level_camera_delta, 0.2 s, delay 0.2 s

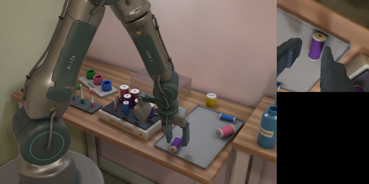R 102 731 933, 11 97 23, -90 0 44, 41. Base. Camera 780, -1 51 86, 100 2 0

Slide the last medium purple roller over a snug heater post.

R500525501 B500500500
